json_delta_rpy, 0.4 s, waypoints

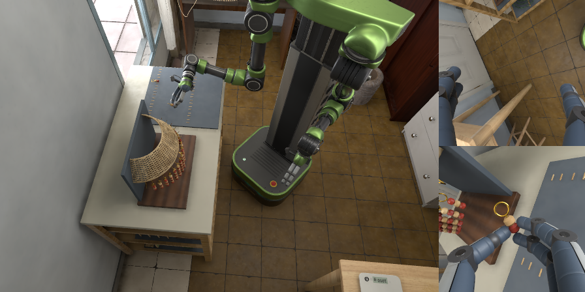R 454 -409 128, 79 11 -61, -29 -80 -52, 4, tips 0 -10 144, 12 15 147, -12 8 145. L 300 252 22, 52 7 -85, -84 -11 -53, 126, tips 0 75 145, 12 -74 147, -12 -74 146. Base. Camera 974 427 1340, -36 -35 -86, -70 71 0

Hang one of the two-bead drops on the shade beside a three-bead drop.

{"right": {"position": {"x": 59.6, "y": 33.7, "z": 28.4}, "rotation": {"roll": -7.6, "pitch": -22.5, "yaw": 15.9}, "grip": 0.00, "thumb": {"thumb_x": 0.0, "thumb_y": 3.0, "thumb_z": -0.9}, "index": {"index_x": 0.0, "index_y": -4.5, "index_z": -1.8}, "middle": {"middle_x": 0.0, "middle_y": 0.1, "middle_z": 0.0}}, "left": {"position": {"x": 0.1, "y": 0.0, "z": 0.0}, "rotation": {"roll": -0.1, "pitch": 0.0, "yaw": 0.0}}, "base": {"forward": 0.1, "left": 0.0, "turn_left": 0.0}}
